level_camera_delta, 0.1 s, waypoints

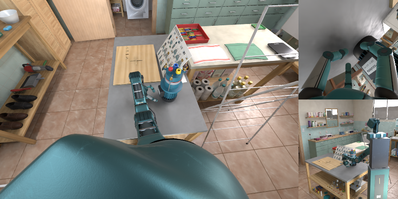R 22 699 474, 66 74 11, 73 -67 12, 51, tips 0 -8 153, 38 22 152, -43 25 153. Base. Head 34 57. Camera 734, 0 84 54, 100 0 0

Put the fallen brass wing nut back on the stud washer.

R477484492500500500498t500500500i500500500m503498500 B500500501 E499500
